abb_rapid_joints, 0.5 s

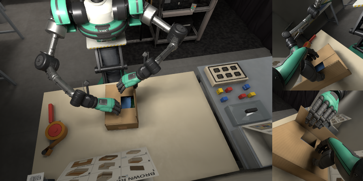R joints 67 27 -58 75 97 -64 -53, 561 -1 924, 5 21 -98, 9 97 21, 27, tips 15 26 124, 21 68 125, 4 68 125, -12 69 121, -28 71 110. L joints 76 49 -66 98 110 -73 -52, 468 96 984, 0 -8 -100, 9 99 -8, 63, tips 14 -7 124, 21 -84 126, 4 -84 125, -12 -86 122, -27 -88 109. Torso joints 259. Base. Camera 924 59 1711, -50 9 -86, 17 98 0
T_ROB_R: MoveAbsJ [67.0,26.7,-58.4,74.7,96.5,-63.7,-52.7], vmax, fine, tool0;
T_ROB_R: g_MoveTo 26.5;
T_ROB_R: Set_thumb [14.9,26.3,124.3];
T_ROB_R: Set_index [21.0,67.6,124.9];
T_ROB_R: Set_middle [4.1,68.0,125.0];
T_ROB_R: Set_ring [-12.3,68.6,121.5];
T_ROB_R: Set_little [-28.0,70.7,109.6];
T_ROB_L: MoveAbsJ [76.4,48.6,-65.9,97.7,110.0,-73.3,-51.8], vmax, fine, tool0;
T_ROB_L: g_MoveTo 62.7;
T_ROB_L: Set_thumb [14.0,-6.5,124.4];
T_ROB_L: Set_index [20.8,-84.3,125.5];
T_ROB_L: Set_middle [4.3,-84.2,125.4];
T_ROB_L: Set_ring [-12.1,-85.7,121.5];
T_ROB_L: Set_little [-27.2,-87.5,109.2];
Set_torso [258.8];
Set_base [0.0,0.0,0.0];

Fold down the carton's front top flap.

T_ROB_R: MoveAbsJ [66.0,26.7,-58.4,73.5,96.8,-63.5,-54.2], vmax, fine, tool0;
T_ROB_R: g_MoveTo 46.5;
T_ROB_R: Set_thumb [15.0,6.6,125.3];
T_ROB_R: Set_index [21.0,67.8,125.0];
T_ROB_R: Set_middle [4.1,68.2,125.1];
T_ROB_R: Set_little [-27.8,71.1,109.6];
T_ROB_L: MoveAbsJ [76.3,46.5,-66.7,97.3,108.6,-72.4,-50.3], vmax, fine, tool0;
T_ROB_L: g_MoveTo 48.6;
T_ROB_L: Set_thumb [16.1,-11.2,124.4];
T_ROB_L: Set_index [20.9,-84.3,125.6];
T_ROB_L: Set_middle [4.3,-84.3,125.4];
T_ROB_L: Set_ring [-12.1,-85.9,121.5];
T_ROB_L: Set_little [-27.3,-87.4,108.8];
Set_base [0.0,-0.2,0.0];
